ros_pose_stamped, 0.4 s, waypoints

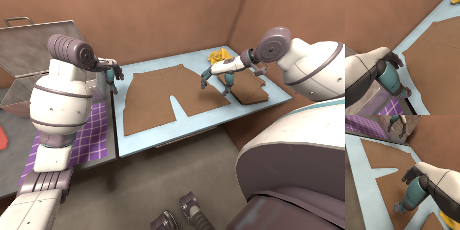R 446 -440 995, 0 0 -100, 89 46 0, 85, tips 21 5 154, 30 112 155, 6 110 154. L 745 -45 988, 0 1 -100, -86 52 0, 85, tips 22 -5 153, 30 -111 155, 6 -111 154. Base. Head -32 56. Camera 191 -38 1396, 48 -30 -83, -53 -85 0
right_pose: {position: {x: 0.4463, y: -0.4399, z: 0.9952}, orientation: {x: 0.520, y: 0.854, z: -0.002, w: 0.000}}
right_gripper: {position: 0.0851}
right_thumb: {thumb_x: 0.0214, thumb_y: 0.0053, thumb_z: 0.1536}
right_index: {index_x: 0.0297, index_y: 0.1116, index_z: 0.1549}
right_middle: {middle_x: 0.0059, middle_y: 0.1100, middle_z: 0.1544}
left_pose: {position: {x: 0.7447, y: -0.0448, z: 0.9877}, orientation: {x: -0.492, y: 0.870, z: 0.002, w: 0.004}}
left_gripper: {position: 0.0854}
left_thumb: {thumb_x: 0.0218, thumb_y: -0.0053, thumb_z: 0.1533}
left_index: {index_x: 0.0296, index_y: -0.1109, index_z: 0.1550}
left_middle: {middle_x: 0.0060, middle_y: -0.1113, middle_z: 0.1544}
base: {forward: 0.0000, left: 0.0000, turn_left: 0.000}
head: {pan: -0.556, tilt: 0.974}

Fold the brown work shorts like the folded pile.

right_pose: {position: {x: 0.4844, y: -0.3696, z: 1.0036}, orientation: {x: 0.421, y: 0.907, z: 0.003, w: 0.003}}
right_gripper: {position: 0.0616}
right_thumb: {thumb_x: 0.0214, thumb_y: 0.0175, thumb_z: 0.1536}
right_index: {index_x: 0.0296, index_y: 0.0969, index_z: 0.1549}
right_middle: {middle_x: 0.0059, middle_y: 0.1015, middle_z: 0.1544}
left_pose: {position: {x: 0.7776, y: -0.0701, z: 1.0018}, orientation: {x: -0.391, y: 0.920, z: -0.002, w: 0.000}}
left_gripper: {position: 0.0641}
left_thumb: {thumb_x: 0.0218, thumb_y: -0.0172, thumb_z: 0.1533}
left_index: {index_x: 0.0296, index_y: -0.1003, index_z: 0.1550}
left_middle: {middle_x: 0.0060, middle_y: -0.0996, middle_z: 0.1544}
